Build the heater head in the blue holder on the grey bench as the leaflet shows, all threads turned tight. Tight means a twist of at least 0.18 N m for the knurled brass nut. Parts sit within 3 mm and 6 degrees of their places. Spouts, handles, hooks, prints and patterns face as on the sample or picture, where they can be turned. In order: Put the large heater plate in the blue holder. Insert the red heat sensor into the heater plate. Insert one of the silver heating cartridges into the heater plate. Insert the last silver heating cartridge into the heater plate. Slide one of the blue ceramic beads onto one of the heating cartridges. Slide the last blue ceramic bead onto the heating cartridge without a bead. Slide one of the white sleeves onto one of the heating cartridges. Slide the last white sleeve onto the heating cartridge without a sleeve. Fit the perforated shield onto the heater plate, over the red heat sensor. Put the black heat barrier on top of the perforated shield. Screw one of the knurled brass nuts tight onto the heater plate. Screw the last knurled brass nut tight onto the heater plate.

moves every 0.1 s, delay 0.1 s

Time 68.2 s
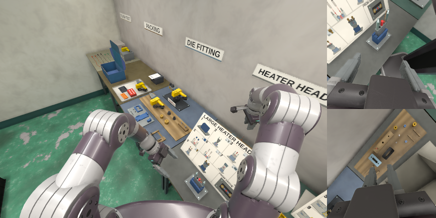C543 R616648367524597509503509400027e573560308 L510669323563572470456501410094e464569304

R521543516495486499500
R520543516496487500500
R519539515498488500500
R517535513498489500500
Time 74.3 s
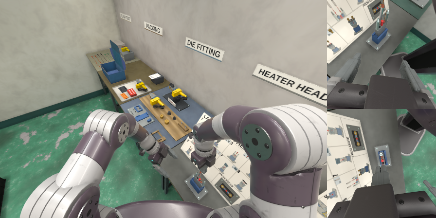C543 R543654311513598482417501445000e543543280 L510669323563572470456500410094e464569304

hold
R499504499
R499509499
R499512500
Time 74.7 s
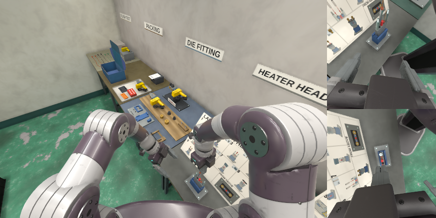C543 R542656311512598482417500445000e542544282 L510669323563572470456500410094e464569304

R500512500
R500510499
R499507499
R499507499
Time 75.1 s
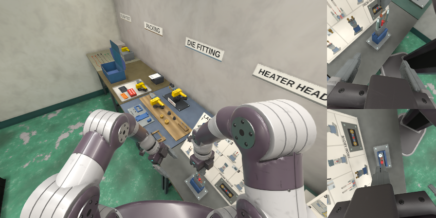C543 R542661311512598482417500445000e542546285 L510669323563572470456500410094e464569304

R500510499
R500514499
R499515500500500501500
R499512499
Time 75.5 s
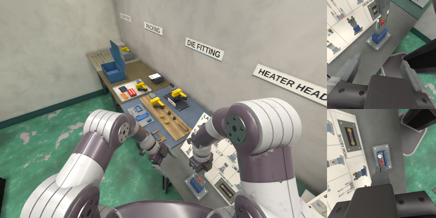C543 R542667311512598482416500445000e541549291 L510669323563572470456500410094e464569304

R500508499
R500504499
hold
hold
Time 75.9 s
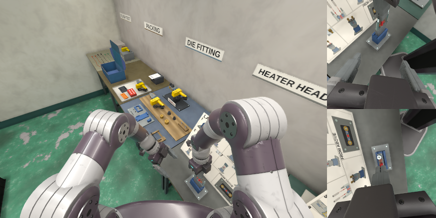C543 R542670311511598482416499445000e541551293 L510669323563572470456500410094e464569304

hold
R500499499500500500512
hold
hold
hold
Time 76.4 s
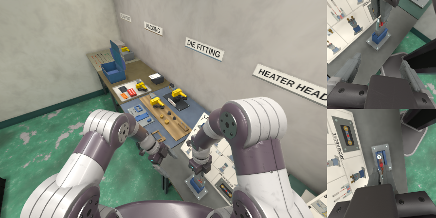C543 R542670311511598482416499445012e541551293 L510669323563572470456500410094e464569304

R499496499
R499490499
R502481500
R507469501501499500503
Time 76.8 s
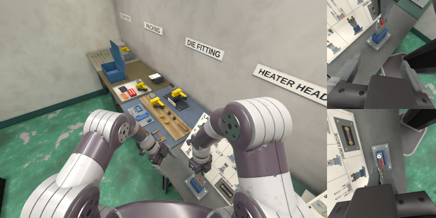C543 R543665311511598482417499445012e541548289 L510669323563572470456500410094e464569304

R515463504502498500504
R527462508503498501500
R536465511504498501500
R541468513505498499500
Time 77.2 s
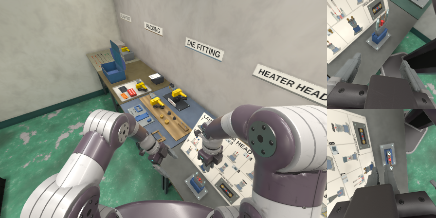C543 R553649315510599487418501442016e547541275 L510669323563572470456500410094e464569304

R542472515506498498505
R545473516507497498500
R546476516507497497500e507493495 Le500500499
R548477516507497496500
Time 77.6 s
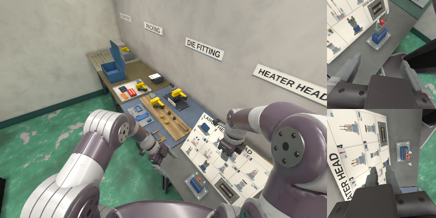C543 R573638322511599498421508440021e550539270 L510669323563572470456500410094e464570304

R549479516506497496504
R549482516505498496500
R549486516504498496500
R550492516502497497500
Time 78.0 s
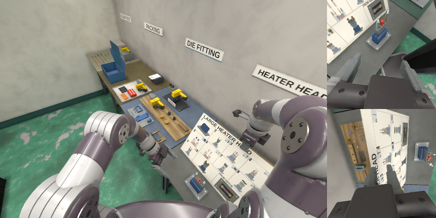C543 R594631330516599507423516438025e555540273 L510670323563572470456500410094e464571304

R549502516500497498505
R547515515499497499500
R540527512498497501500
R532538509497497503500
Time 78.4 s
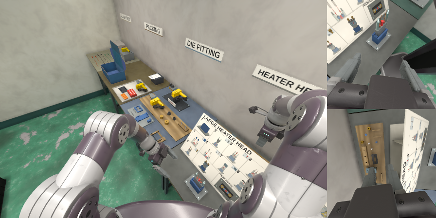C543 R614637336514599505426514434030e568546285 L510670323563572470456501410094e464570304

R524546506496498504504
R516550504496498505500
R510551502497497505500
R507552501497497504500
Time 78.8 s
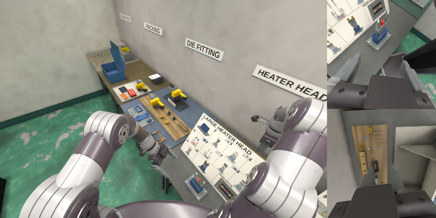C543 R622658338506600500428504431034e581559297 L510670323563572470456500410094e463570304

R507553501498497503500
R507553502500497503500
R507551502501497502500
R506548502502498501500
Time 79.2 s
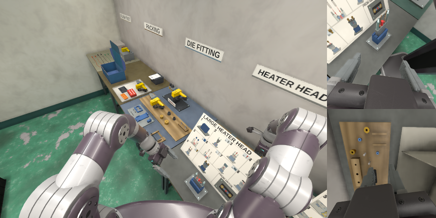C543 R626682339501600498431499428034e591574305 L510670323563572470456500410094e463570303

R505539501502498500500
R503527501502499500500
R501515500
hold
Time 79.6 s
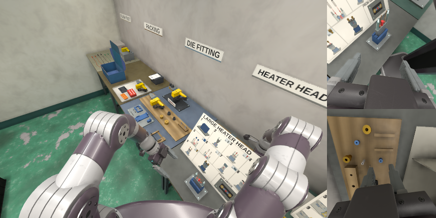C543 R627695340500600500432500427034e595584308 L510670323563572470456500410094e463570303

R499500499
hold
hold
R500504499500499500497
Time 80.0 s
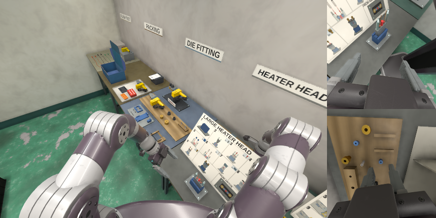C543 R628695340500600500432500427034e596584308 L510670323563572470456500410094e463570304

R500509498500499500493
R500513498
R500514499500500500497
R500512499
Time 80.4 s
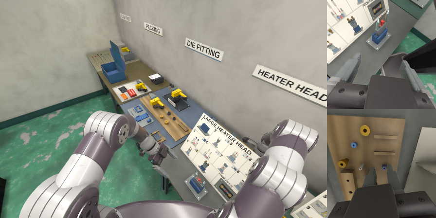C543 R628701339500600499433499426024e597588309 L510670323563572470456500410094e463570304

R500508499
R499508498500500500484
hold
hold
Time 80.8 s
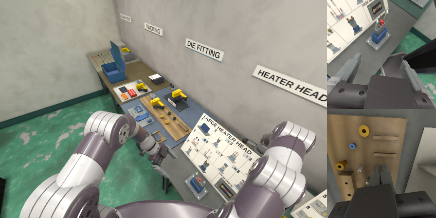C543 R629701340500600500433500426008e599590310 L511670323563572470456501410094e464571305

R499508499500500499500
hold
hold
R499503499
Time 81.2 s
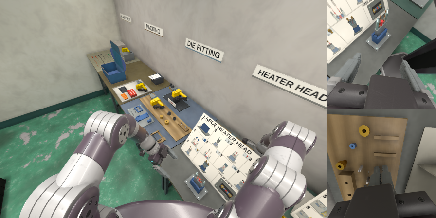C543 R629701340500600500433500426008e598589310 L511670323563572470456501410094e464571304

R498497499500500500524
R493490501
R487484504500501499519
R484488504
